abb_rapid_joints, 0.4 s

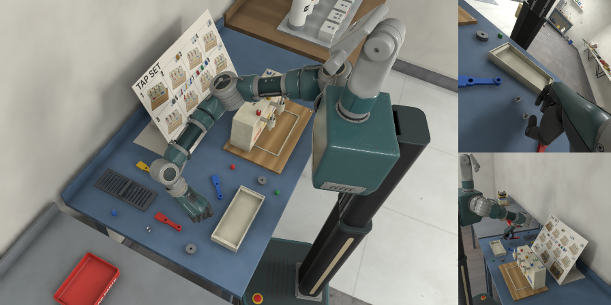R joints 63 14 -97 72 106 -79 -108, 410 49 838, 0 -1 -100, -94 33 0, 12, tips 17 28 106, 17 66 108, 6 43 74, -10 40 66, -21 39 60. Torso joints 799. Base. Camera 304 675 2042, 2 -60 -80, -99 -13 7
MoveAbsJ [63.5,14.0,-96.5,71.7,105.7,-79.2,-107.5], vmax, fine, tool0;
g_MoveTo 11.7;
Set_thumb [17.4,28.0,106.3];
Set_index [17.4,66.0,107.6];
Set_middle [5.8,43.4,74.0];
Set_ring [-9.7,40.2,66.0];
Set_little [-21.5,39.3,59.7];
Set_torso [798.5];
Set_base [0.0,0.0,0.0];

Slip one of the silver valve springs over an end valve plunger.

MoveAbsJ [62.0,12.5,-96.8,68.4,104.8,-78.9,-109.3], vmax, fine, tool0;
g_MoveTo 11.4;
Set_thumb [17.3,28.2,106.3];
Set_index [16.8,66.0,107.5];
Set_middle [5.8,43.7,73.6];
Set_ring [-9.7,40.2,65.7];
Set_little [-21.1,38.5,59.0];
Set_base [0.0,0.2,0.0];
